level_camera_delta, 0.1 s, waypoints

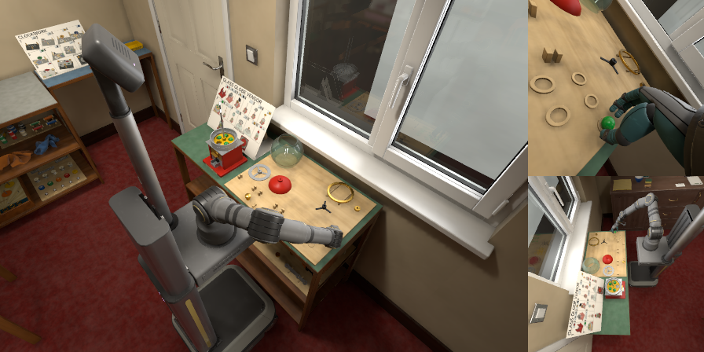R 272 1087 642, 0 100 0, 45 0 89, 32, tips 12 17 104, 20 62 105, 5 62 105. Base. Camera 1920, 0 74 68, 100 0 0

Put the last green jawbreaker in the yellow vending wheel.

R500502500500500500501t500500500i500500500m500500500 B500500500
